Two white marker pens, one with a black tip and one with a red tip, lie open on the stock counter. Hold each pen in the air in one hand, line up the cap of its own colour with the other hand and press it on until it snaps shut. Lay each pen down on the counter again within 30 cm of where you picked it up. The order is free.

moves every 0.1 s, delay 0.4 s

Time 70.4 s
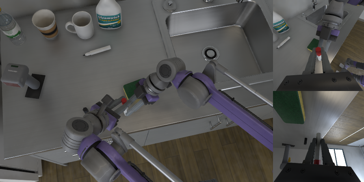C569 R493716313444577470541494409017e600651258 L495696317548565559581493442015e541633212

L502513500
hold
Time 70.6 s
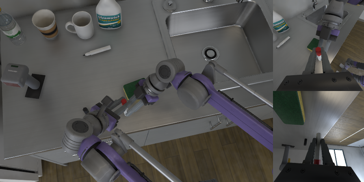C569 R493717313444578470541494409017e600651258 L494697317548564560581493442015e540633212

hold
hold
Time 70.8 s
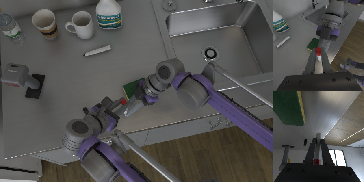C569 R493718313445578470541494409017e599651258 L494698317549564560581493442015e540633212

R500492500499500501500 L502507500
R500495500 L501503500499500500500
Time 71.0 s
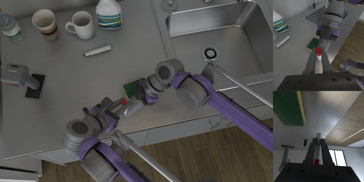C569 R493718313445578470541494409017e599651258 L494698317549564560581493442015e540633213

R500498500500500500500 L501500500
R500500501 L501498500500500500500
R500501501
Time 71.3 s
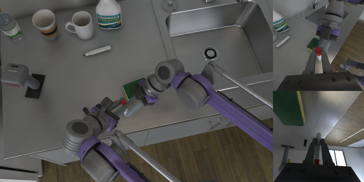C569 R493718313445578470541494409017e599651258 L494698317549564560581493442015e540633213

hold
R500502500
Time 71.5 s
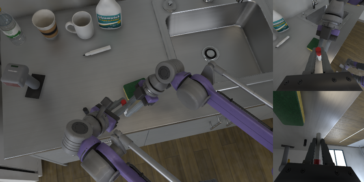C569 R493718313445578470541494409017e599651258 L494698316549564560581493442015e540633213

hold
L500498500500501500529
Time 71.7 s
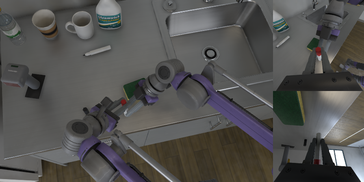C569 R493718313445578470541494409017e599651258 L494698316548564560581493442015e540633213

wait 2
R500501500
hold
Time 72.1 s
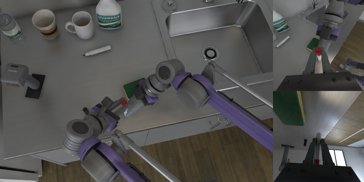C569 R493718313445578470541494409017e599651258 L495698316548564560581493442015e540633212

hold
R501500500499501499500
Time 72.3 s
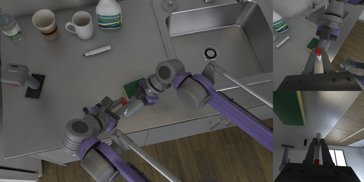C569 R493718313444578470541494409017e599651258 L495698317549564559581493441018e540633213

R502499499496505498500 L497496496
R504497498492510497500 L493492492
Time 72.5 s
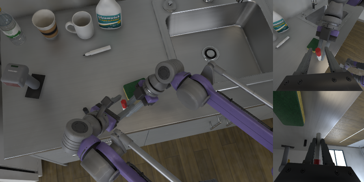C569 R493719313445578470541494409017e599651258 L495698316549564559581493441044e540633213

R501498497488515495500 L491490489500500502500
R497501497486519494500 L491490490500500505500
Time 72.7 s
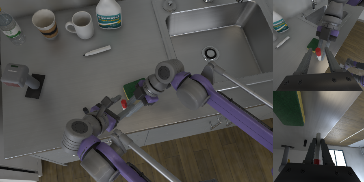C569 R493718313445578470541494409017e599651258 L495698316549564559581493441044e540633213

R494502496484521493500 L489491496499501508500
R492502496482522493500 L488493504498502510500
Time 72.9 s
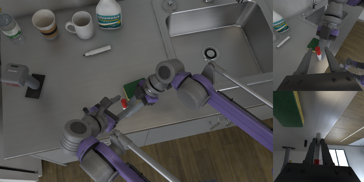C569 R494718313445578470538491408017e599651258 L494697316549564559581493441044e540633212

R491503497482522493500 L487497513498503513500
R492503498482521493500 L487500518498504515500
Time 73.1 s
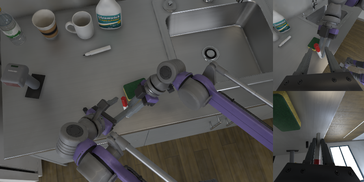C569 R494718312444577469523478405017e600650258 L492694313547565560581495441044e541633212

R493503497482521493500 L488501520497504516500
R493502497482522493500 L488501521497504517500
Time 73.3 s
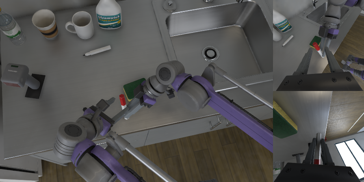C569 R493718311444576469510469405017e600650258 L490692312545567559581499441044e542633211

R492502497481522493500 L488502520497505518500
R493502497481521493500 L489502519497505517500
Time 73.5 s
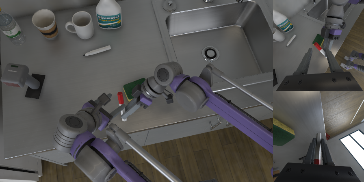C569 R491719311442575468492456411017e599651258 L487692315539572557579505439044e541633212

R493502498481521493500 L490502519497506517500
R493502498481521493500 L490502519497506517500
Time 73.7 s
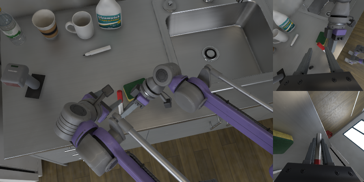C569 R489720310441574467472443423017e598652259 L483692320530579553575515435044e539634214

R493502497481520493500 L489502518497507517500
R493502497481520493500 L489502518496507516500
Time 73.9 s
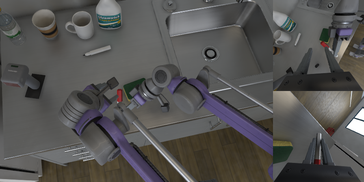C569 R487720309439572466456434438017e598652259 L481692325521584550569523432044e537634216

R493502498481521493500 L489503518497507516500
R494503498481521492500 L490503518497508516500
